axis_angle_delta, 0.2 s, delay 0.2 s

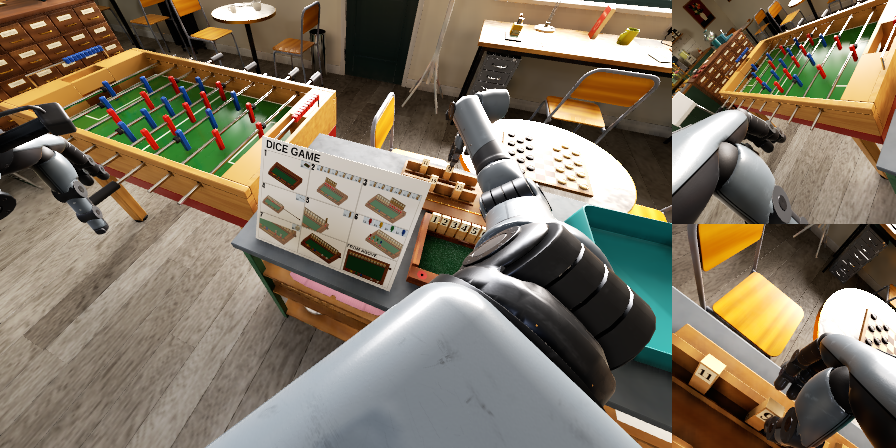R 437 -750 79, -16 25 -96, 51 -81 -30, 29, tips 17 24 124, 26 70 124, 6 70 125, -13 40 67. L 516 123 354, 0 0 -100, -100 0 0, 96, tips 17 13 122, 29 -106 123, 6 -107 125, -18 -107 121. Base. Head -34 54. Camera 110 -41 625, 49 -33 -81, -56 -83 0

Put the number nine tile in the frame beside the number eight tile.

right position: -0.4 0.4 -1.9; rotation: 0.50 0.87 -0.02 0.4; gripper: 1.6; thumb: 0.0 0.7 0.0; index: 0.0 -0.6 0.0; middle: 0.0 -0.8 0.0; ring: 0.0 0.0 0.0
left position: 0.0 0.0 0.0
base: 0.0 0.0 0.0
